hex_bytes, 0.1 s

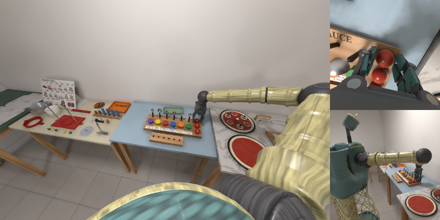R 273 674 646, 0 100 0, 98 0 -18, 52. Base. Head -24 41. Camera 740, 0 66 75, 100 0 0

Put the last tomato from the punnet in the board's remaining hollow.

7E080273E800800800881800800800800800
